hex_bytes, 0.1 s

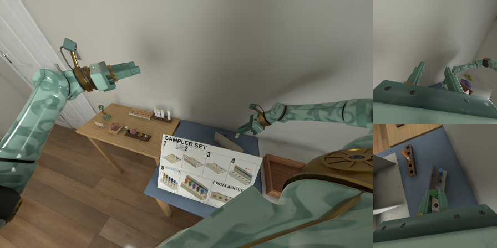R 301 521 473, -53 81 24, 43 1 90, 15. L -175 161 426, 85 -3 53, 53 -5 -85, 50. Base. Head -28 45. Camera 698, 0 71 71, 100 0 0

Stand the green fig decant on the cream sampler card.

7907E98AD800800800EAD8008008008008008008AF800800800800800
